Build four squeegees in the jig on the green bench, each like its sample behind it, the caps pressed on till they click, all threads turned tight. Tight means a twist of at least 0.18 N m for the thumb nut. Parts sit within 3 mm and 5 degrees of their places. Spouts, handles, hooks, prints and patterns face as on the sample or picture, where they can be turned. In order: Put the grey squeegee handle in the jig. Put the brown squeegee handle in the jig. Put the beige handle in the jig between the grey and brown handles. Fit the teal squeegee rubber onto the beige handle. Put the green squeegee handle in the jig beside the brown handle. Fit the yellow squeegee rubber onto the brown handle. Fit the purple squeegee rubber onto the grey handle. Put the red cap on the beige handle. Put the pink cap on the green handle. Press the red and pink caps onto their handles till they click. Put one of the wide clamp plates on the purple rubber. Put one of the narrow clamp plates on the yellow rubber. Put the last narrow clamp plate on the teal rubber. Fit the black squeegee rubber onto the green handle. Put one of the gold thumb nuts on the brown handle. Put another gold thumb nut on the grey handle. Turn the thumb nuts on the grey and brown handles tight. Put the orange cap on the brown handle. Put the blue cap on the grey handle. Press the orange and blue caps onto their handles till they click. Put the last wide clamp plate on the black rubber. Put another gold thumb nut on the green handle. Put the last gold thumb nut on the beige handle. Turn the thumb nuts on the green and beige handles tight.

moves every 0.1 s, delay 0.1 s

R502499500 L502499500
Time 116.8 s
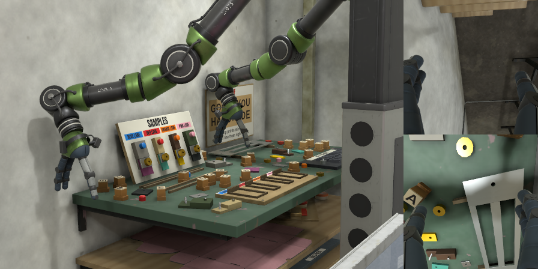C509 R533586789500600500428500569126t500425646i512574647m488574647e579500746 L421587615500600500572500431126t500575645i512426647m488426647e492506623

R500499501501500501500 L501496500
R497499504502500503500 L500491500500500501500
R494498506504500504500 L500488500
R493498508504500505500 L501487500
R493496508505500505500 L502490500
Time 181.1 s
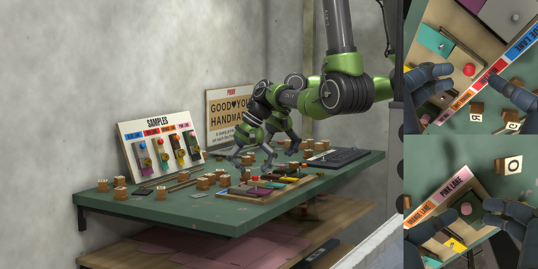C509 R569585710510599504593489534032t500475630i512524631m488523631e664525697 L541588667511599500401511504047t500532630i512469632m488469632e589524589

R510497589500521502500 L452488481499476504500
R511499592501521502500 L445495478499474504500
R511500593501521502500 L442498476498473504500
R512500593501521502500 L441500476498473504500
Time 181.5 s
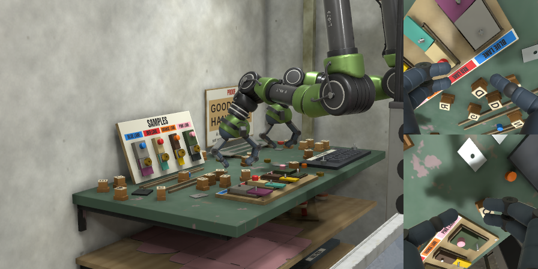C509 R572583737508600500599492513032t500475630i512524631m488524631e657526692 L527583662508600502403508479051t500534631i512467632m488467633e591525595

R512500593501521502500 L443502476498473504500
R512500593501521501500 L449510478498475504500
R512500592501521501500 L458517482497478504500
R512499592502521501500 L473522488498484503500
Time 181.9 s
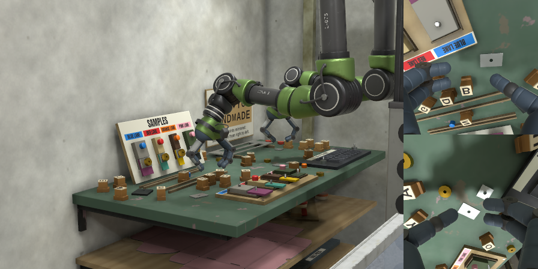C509 R576583767506600498599494489032t500475630i512524631m488524631e644527699 L508584654503600502413504451051t500534631i512467632m488467633e586527605

R511499592502521502500 L487522493498490502500
R511499592502521502500 L496516497
R511500591502521502500
R511503589502521502500 L501502499500500501500
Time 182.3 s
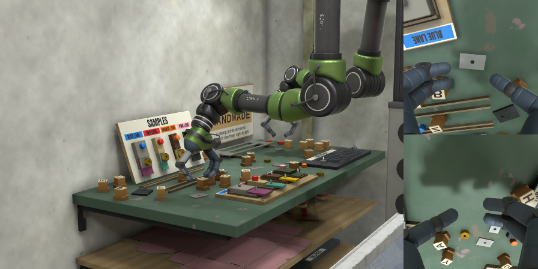C509 R579583797503600498594496466032t500475630i512524631m488524631e635526716 L501591652501600500421501439051t500534631i512467632m488467633e582527609

R510509583502520502500
R508519562502516501500 L501500499
R505526537502511500500
R502522516
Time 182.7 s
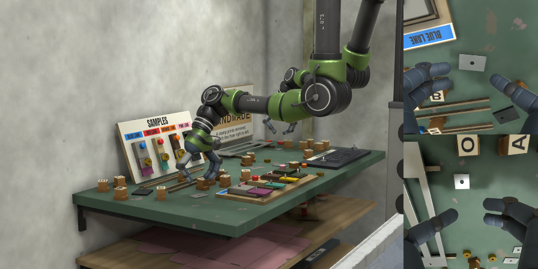C509 R583586824501600498584498446032t500475630i512524631m488524631e629520735 L501591652500600500421500439051t500534631i512467632m488467633e582527609

hold
hold
hold
hold
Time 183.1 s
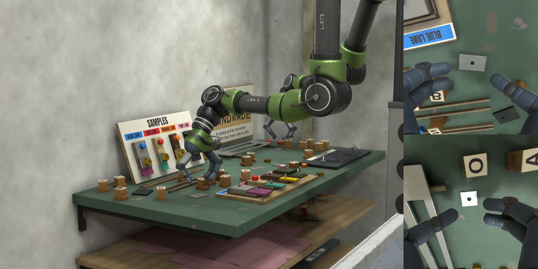C509 R583592828501600499581499442032t500475630i512524631m488524631e628518739 L501591652500600500421500439051t500534631i512467632m488467633e582527609

hold
R500511498500500501500 L500510499
R500521498 L500520499500501500500
R500526498 L500526498
